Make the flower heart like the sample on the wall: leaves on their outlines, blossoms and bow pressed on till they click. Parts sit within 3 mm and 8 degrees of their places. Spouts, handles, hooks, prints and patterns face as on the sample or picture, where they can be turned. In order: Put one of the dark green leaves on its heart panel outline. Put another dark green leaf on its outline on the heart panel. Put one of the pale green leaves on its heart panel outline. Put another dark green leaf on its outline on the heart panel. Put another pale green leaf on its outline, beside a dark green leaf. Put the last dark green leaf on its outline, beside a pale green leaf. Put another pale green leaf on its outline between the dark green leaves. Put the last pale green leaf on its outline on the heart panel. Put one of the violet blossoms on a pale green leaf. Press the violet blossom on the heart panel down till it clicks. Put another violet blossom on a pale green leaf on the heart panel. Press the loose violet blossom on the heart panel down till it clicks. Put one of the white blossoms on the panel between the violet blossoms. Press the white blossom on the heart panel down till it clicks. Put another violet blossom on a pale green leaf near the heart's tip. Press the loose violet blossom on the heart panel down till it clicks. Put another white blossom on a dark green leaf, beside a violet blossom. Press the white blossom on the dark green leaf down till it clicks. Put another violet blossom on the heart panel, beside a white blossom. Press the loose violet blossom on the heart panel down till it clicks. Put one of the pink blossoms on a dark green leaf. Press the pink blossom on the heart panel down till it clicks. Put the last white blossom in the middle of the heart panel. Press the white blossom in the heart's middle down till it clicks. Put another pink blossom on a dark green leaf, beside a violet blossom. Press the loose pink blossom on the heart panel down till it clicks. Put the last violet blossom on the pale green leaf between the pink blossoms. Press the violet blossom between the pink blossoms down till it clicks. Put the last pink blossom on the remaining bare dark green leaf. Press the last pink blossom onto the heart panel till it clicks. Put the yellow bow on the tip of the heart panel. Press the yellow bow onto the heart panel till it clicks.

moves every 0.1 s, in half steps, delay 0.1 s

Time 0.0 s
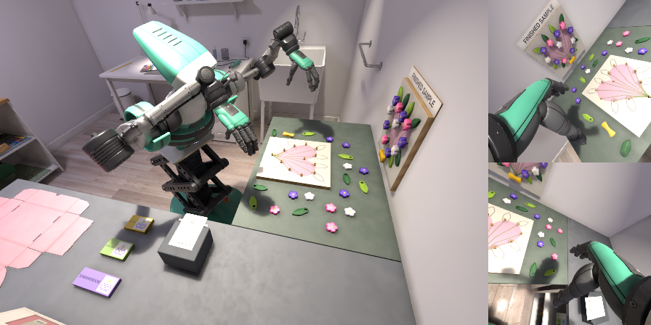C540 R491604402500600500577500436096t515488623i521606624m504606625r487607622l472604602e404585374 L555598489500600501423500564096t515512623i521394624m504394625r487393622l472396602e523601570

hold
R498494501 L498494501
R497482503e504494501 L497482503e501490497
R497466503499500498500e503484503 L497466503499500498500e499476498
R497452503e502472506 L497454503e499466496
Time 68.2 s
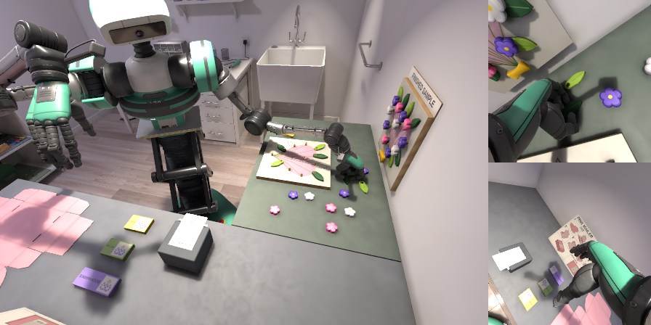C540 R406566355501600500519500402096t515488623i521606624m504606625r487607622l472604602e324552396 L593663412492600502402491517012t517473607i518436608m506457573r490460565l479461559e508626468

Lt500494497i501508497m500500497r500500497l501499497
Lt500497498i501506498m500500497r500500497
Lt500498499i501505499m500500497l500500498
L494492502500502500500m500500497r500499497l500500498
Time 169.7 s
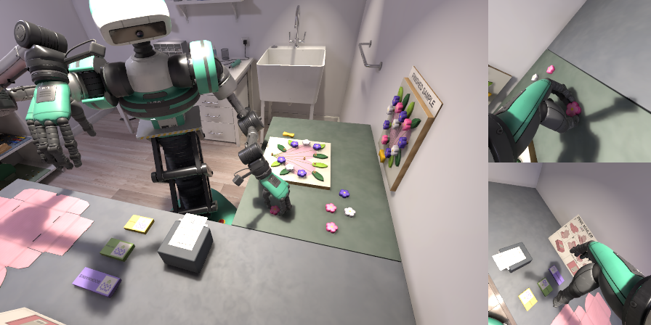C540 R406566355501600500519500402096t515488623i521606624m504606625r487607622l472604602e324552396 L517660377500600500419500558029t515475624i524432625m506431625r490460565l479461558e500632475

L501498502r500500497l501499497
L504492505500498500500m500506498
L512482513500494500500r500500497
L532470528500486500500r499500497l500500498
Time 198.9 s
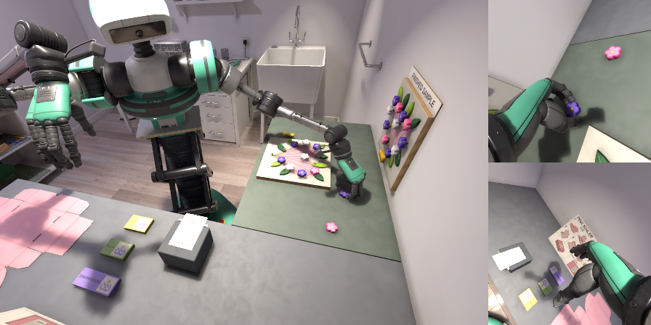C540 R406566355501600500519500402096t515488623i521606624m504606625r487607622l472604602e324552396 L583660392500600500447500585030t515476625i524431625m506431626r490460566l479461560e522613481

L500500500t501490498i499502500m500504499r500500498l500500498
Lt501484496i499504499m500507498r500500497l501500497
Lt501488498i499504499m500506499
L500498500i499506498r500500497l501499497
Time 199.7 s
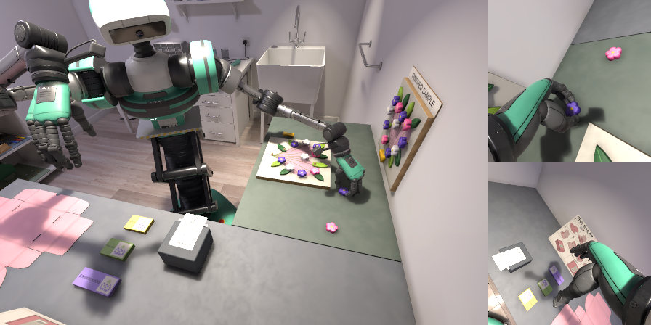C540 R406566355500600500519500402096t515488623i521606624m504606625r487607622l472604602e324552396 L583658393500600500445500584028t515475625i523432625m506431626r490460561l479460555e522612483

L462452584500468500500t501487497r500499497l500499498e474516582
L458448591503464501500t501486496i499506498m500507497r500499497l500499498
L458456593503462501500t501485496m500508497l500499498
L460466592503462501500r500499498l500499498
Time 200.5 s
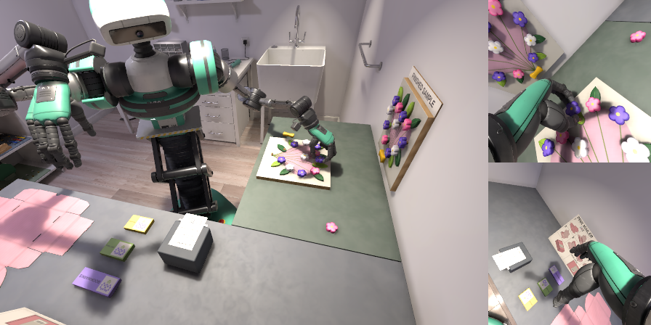C540 R406566355501600500519500402096t515488623i521606624m504606625r487607622l472604602e324552396 L566646427500600499413501549028t515474624i524432625m506431625r490458556l478459551e506620511

L494518513r500498499
L497514503
L500508500500500500500
hold
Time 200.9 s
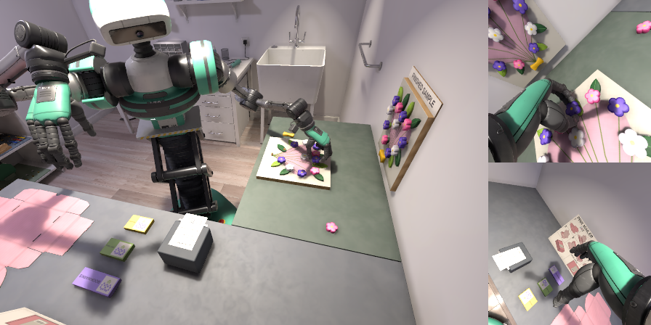C540 R406566355500600500519500402096t515488623i521606624m504606625r487607622l472604602e324552396 L565649430500600500411500546028t515474624i524432625m506431625r490457556l478458551e502622513

hold
L500500500
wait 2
L498504501
L496508501500498500500
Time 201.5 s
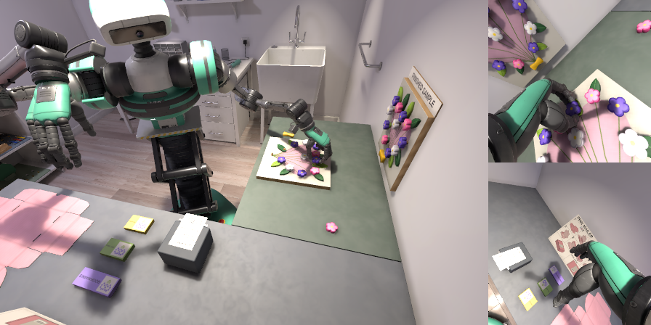C540 R406566355501600500519500402096t515488623i521606624m504606625r487607622l472604602e324552396 L565650430500600500411500546028t515474624i524432625m506431625r490457555l478458551e502622513

L496510501
L497512499
L499512498
L500510500
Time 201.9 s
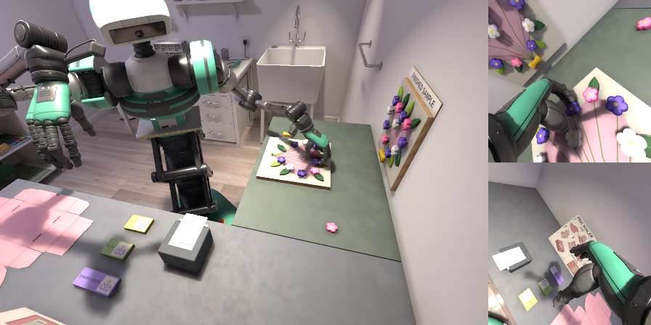C540 R406566355501600500519500402096t515488623i521606624m504606625r487607622l472604602e324552396 L564652430500600500411500545028t515474624i524432625m506431625r490457555l478458551e501622514

hold
hold
hold
L500500500t500492498i499503499m500504499
L500502500t500501500i500501500m500501500
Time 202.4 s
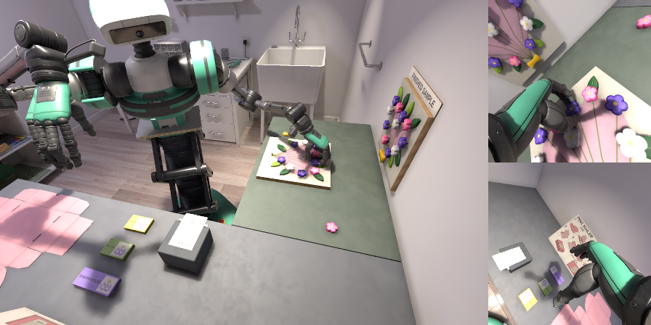C540 R406566355501600500519500402096t515488623i521606624m504606625r487607622l472604602e324552396 L564653430500600500411500545028t515474624i524432625m506431625r490457555l478458551e501623514

Li500499500m500499500
Lt500501500i500498500m500498500
Lt500501500i500497500m500497500
L500498500t500502500i500497500m500497500
L501484502t500503500i500497500m500497500
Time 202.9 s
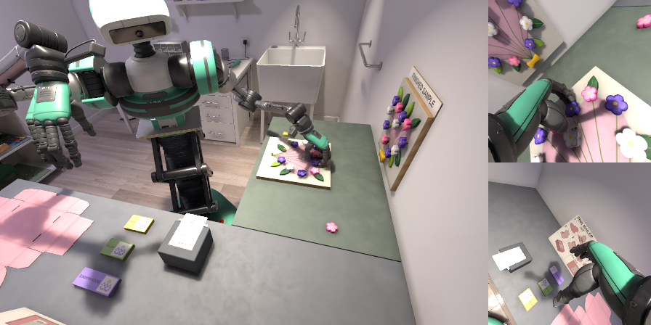C540 R406566355501600500519500402096t515488623i521606624m504606625r487607622l472604602e324552396 L564653430500600500411500545032t515477625i524430625m506429625r490457555l478458551e501623514

L499470503t500496500i500503500m500504500r500503511l501502509
L499474503t500490500i500509500m500510500
L498486501t500487500i500512500m500512500r500502509
Lt500489500i500511500m500512500
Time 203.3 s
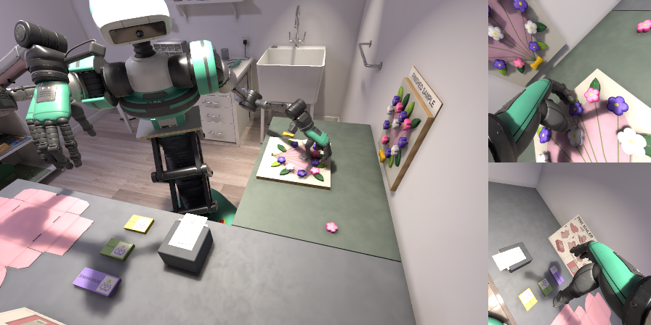C540 R406566355501600500519500402096t515488623i521606624m504606625r487607622l472604602e324552396 L564650430500600500411500545033t515476625i524429625m506429626r490459560l479460555e502622514

Lt500496499i499502500m500503499l500500499
Lt500499500i500502500m500502500l500501500
Lt500498499i499502499m500502499
L500500500t500493498i499505499m500505499r500500498l500500499
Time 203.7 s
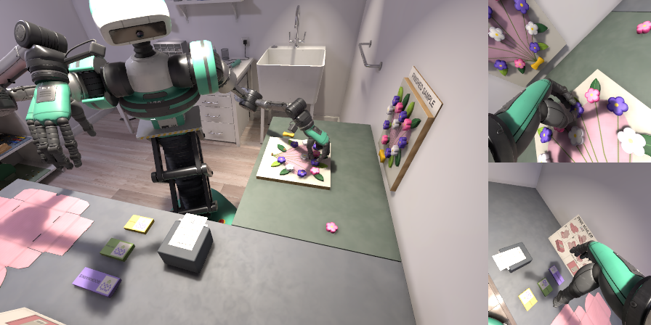C540 R406566355501600500519500402096t515488623i521606624m504606625r487607622l472604602e324552396 L564649430500600500411500545011t515465624i524439625m507440625r490460566l479461559e502622514

L500502500t500499500i500501500m500501500r500501500l501500500
L500504500t500496499i500502500m500501499r500500499l500500499
L500506500t500503501i501500501m500499501r500500501l500500501
L500512500t500498500i500501500m500502500
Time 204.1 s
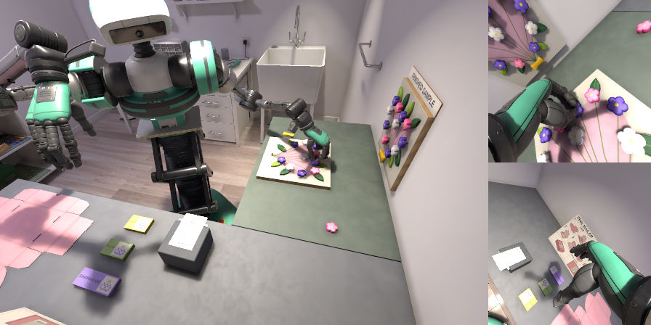C540 R406566355501600500519500402096t515488623i521606624m504606625r487607622l472604602e324552396 L564649430500600500411500545005t515462624i523442625m507442625r490460565l479461559e502622514

L500518500t500502501m500500501
L498520501
L498524501t500502501i500499501
hold
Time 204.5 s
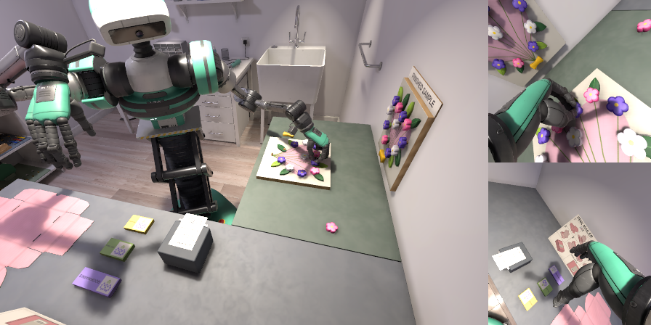C540 R406566355501600500519500402096t515488623i521606624m504606625r487607622l472604602e324552396 L564651430501600500411501545003t515462624i523444625m506444625r490460566l478461560e501623514

L499524503t500503501i501499501m500499501
Le498498507
L499524503t500504501i501498500m500498501
hold
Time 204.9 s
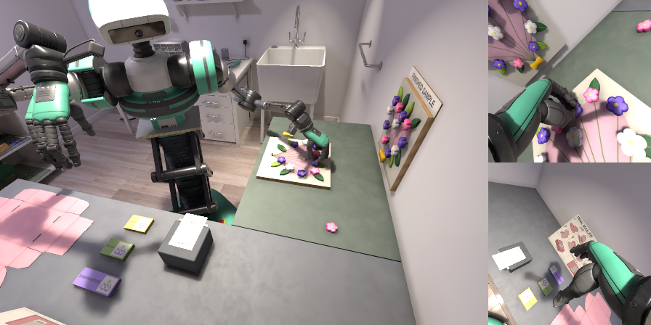C540 R405566355501600500519500402096t515488623i521606624m504606625r487607622l472604602e324552396 L564651430501600499411502545003t515462624i523444625m506443625r490460566l478461560e501622514

L498522501t500507501i501495500m500496501
L498510501t500512501i500490500m500491500
L501496502t500510501i500493500m500494500
L501486502t500517501i500488501m500488501
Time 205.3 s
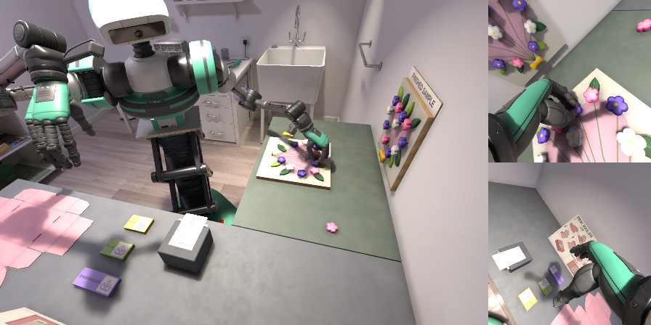C540 R405566355501600500519500402096t515488623i521606624m504606625r487607622l472604602e324552396 L564651430501600500411501545006t515462623i524441625m506442625r490460566l478461560e501622514

L499476496t500513500i500487500m500487500
L498468480500504500500t500511500i500488500m500488500
L497464459500508500500t500505500i500494500m500493500
L498472427500512500500m500498500
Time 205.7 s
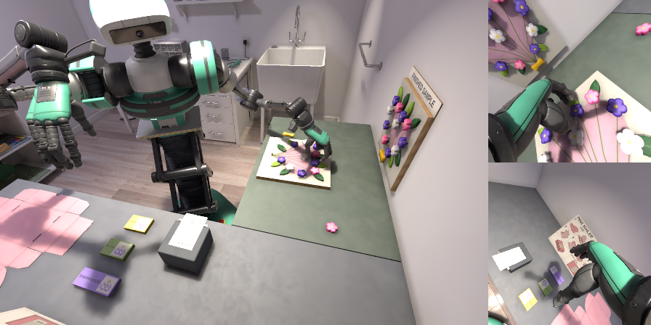C540 R406566355501600500519500402096t515488623i521606624m504606625r487607622l472604602e324552396 L564647429500600500411500546039t515480625i524426625m506427625r490460566l478461560e503621513

L496484403500514500500
L495492392500516500500
L494496389498516501500e549474430
L493498387497516499500
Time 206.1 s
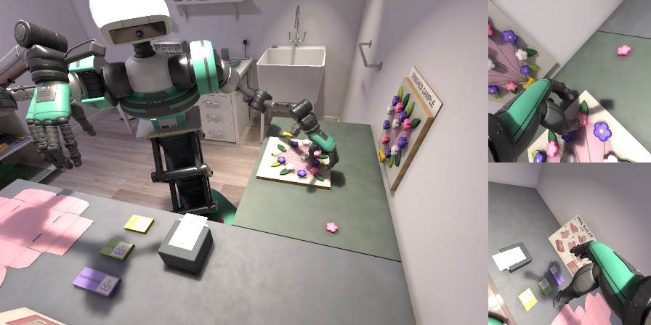C540 R406566355500600500519500402096t515488623i521606624m504606625r487607622l472604602e324552396 L563643411500600501416499554043t515482625i524424625m506424625r490460566l478461560e514618501

L492498389497518499500
L492500389498518501500
L491502387498518501500
L493516387498518501500
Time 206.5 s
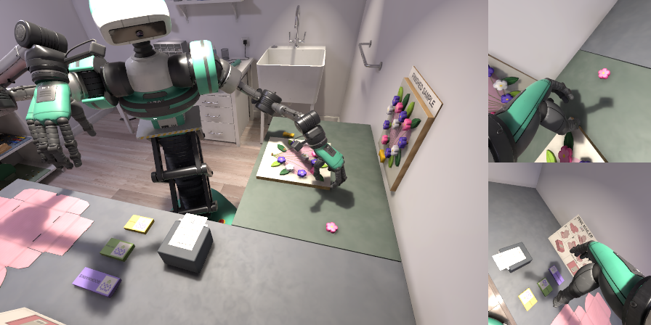C540 R406566355500600500519500402096t515488623i521606624m504606625r487607622l472604602e324552396 L563643388500600501423499564042t515482625i524424625m506424625r490460566l478461560e522613484

L492532389497518499500
L490540396497516499500
L490540409497514499500
L492536435498510501500
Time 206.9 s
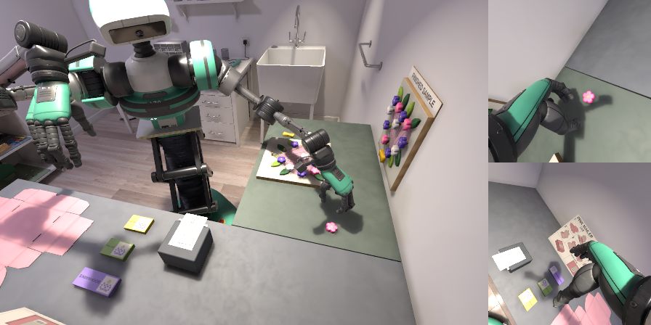C540 R406566355500600500519500402096t515488623i521606624m504606625r487607622l472604602e324552396 L562648366500600501431499572042t515482625i524424625m506424625r490460566l478461560e520612464

L494530462497506499500
L495522483
L496514495
L498508501
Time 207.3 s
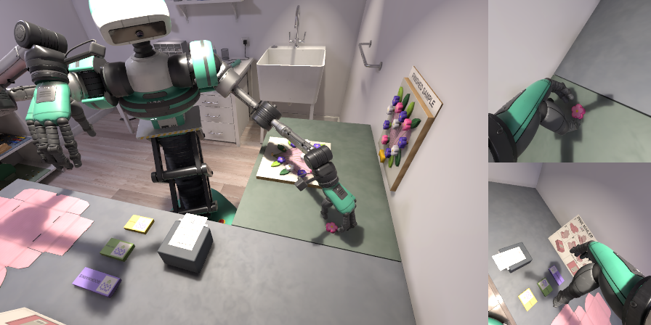C540 R406566355500600500519500402096t515488623i521606624m504606625r487607622l472604602e324552396 L561655357500600500434500575042t515482625i524424625m506424625r490460566l478461560e516612455

hold
hold
L499500498
hold
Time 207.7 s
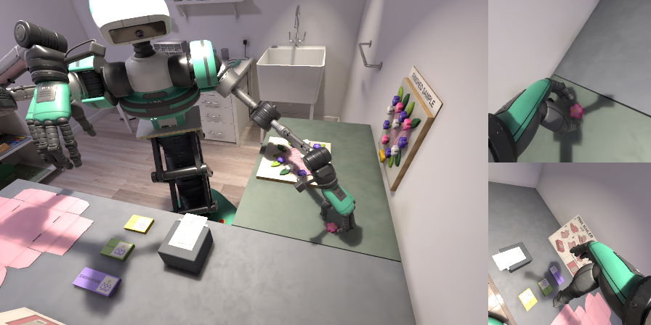C540 R406566355501600500519500402096t515488623i521606624m504606625r487607622l472604602e324552396 L561656357500600500434500575042t515482625i524424625m506424625r490460566l478461560e516613455

hold
L501510502
L501520504t500496500i500503500m500502500
L501524504t500494500i500505500m500505500
